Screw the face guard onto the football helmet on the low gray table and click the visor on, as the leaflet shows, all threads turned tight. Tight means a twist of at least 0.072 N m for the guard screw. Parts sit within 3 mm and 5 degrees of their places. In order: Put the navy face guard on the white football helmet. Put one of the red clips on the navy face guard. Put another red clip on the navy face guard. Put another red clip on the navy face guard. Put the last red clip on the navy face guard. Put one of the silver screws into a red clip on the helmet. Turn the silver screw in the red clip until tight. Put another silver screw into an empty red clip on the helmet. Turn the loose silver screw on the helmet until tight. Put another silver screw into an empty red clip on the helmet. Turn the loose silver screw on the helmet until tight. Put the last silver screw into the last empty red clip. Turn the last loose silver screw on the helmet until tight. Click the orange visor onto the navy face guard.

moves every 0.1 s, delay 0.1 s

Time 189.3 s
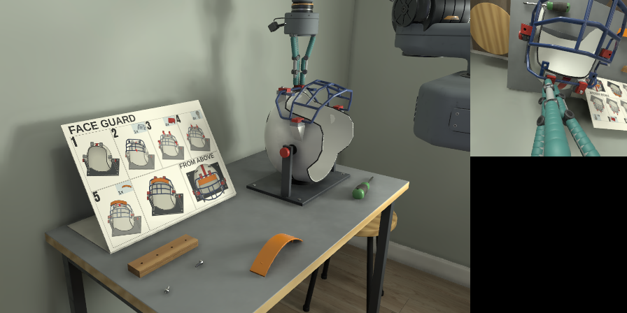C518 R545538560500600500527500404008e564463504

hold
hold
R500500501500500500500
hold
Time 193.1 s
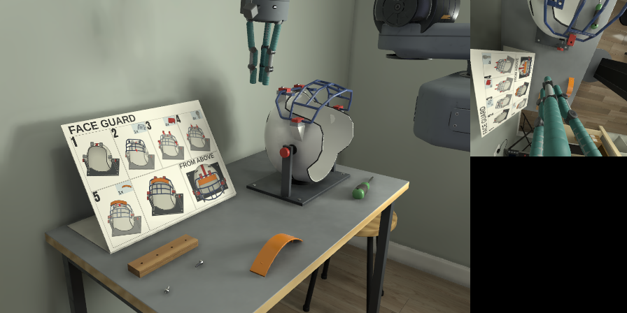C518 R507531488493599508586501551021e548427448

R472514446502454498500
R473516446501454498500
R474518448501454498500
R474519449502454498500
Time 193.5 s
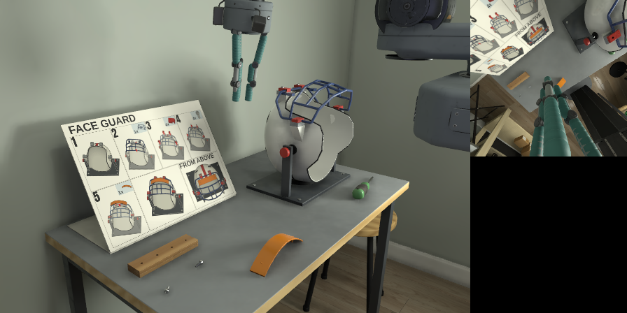C518 R497537468492599507541497591021e540427439

R473520448502454499500
R474522448502454499500
R474526450502454499500
R474529451503455499500
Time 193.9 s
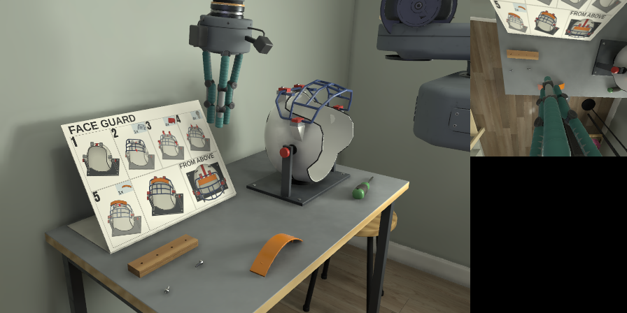C518 R484548443491600504463493593021e529432430

R475532451503455500500
R476535453502455500500
R478540457502456500500
R480544461502458500500
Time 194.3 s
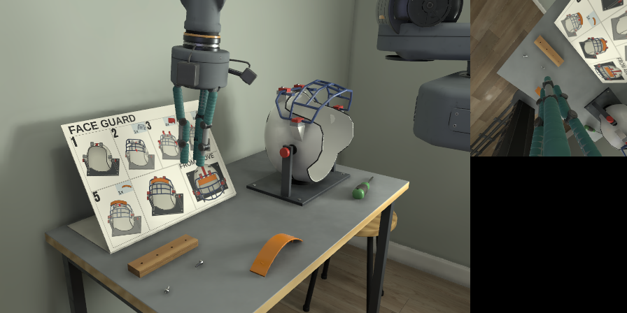C518 R475561425491600503417491556021e515442420

R482549464502459499500
R484552469502461498500
R487555476501463497500
R490558482501464495500
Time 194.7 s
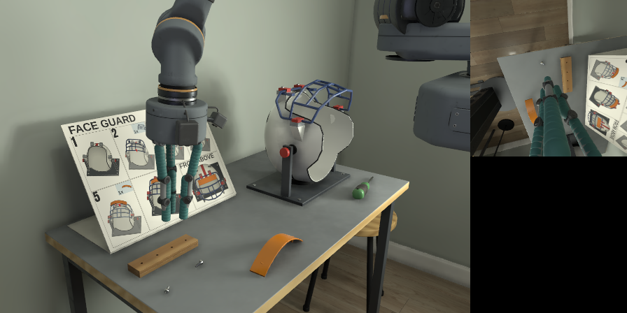C518 R467583409494600501400494497021e501463412

R494554488500470496500
R496547493500476498500
R498531498500484499500
R499515500500492500500
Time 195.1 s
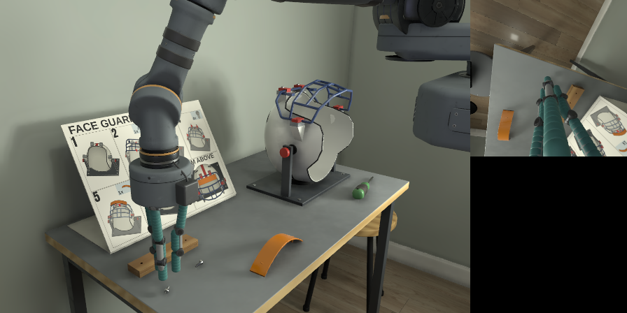C518 R465605404501600501411501455021e496483408

R499505502
hold
R499500501
hold
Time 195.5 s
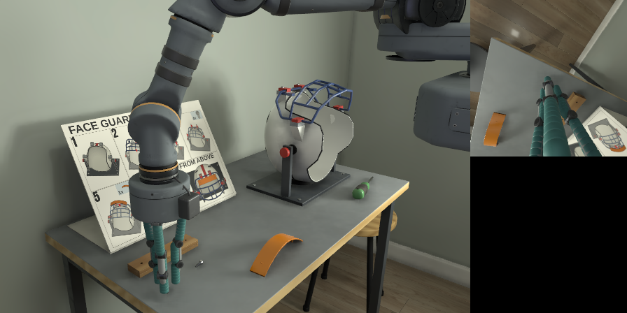C518 R465607404500600500412500452021e496484409

hold
R500502500500502500500
R499504500499504500500
R499508500499506500500
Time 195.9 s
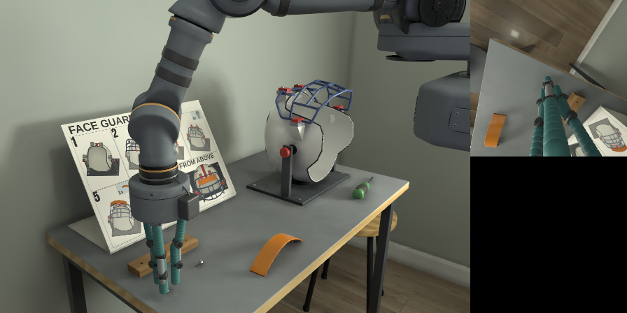C518 R464608404500600500411500454021e496485409

R499511501500507500500
R499512500500505500500
R499509499
R500506500500501500500
